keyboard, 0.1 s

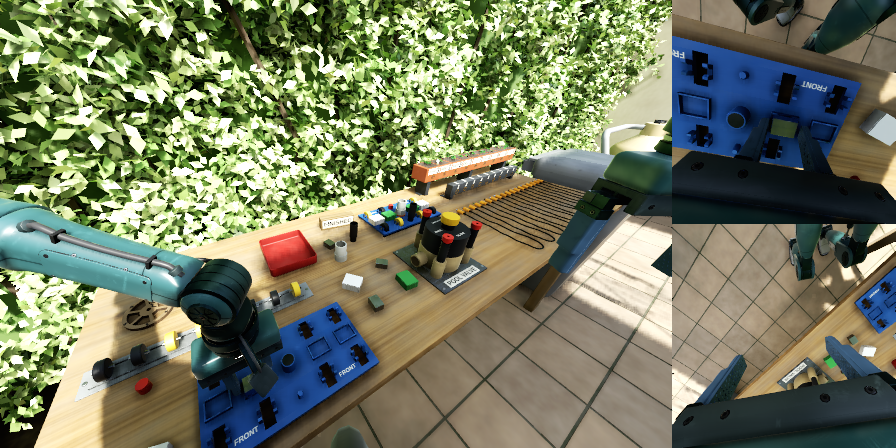R 326 176 197, 0 100 0, -100 0 5, 110. L -141 418 181, -1 100 -1, -86 -1 -50, 41. Base. Camera 461, 0 53 85, 100 0 0

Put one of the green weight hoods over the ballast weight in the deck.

L> a1 r5 w2
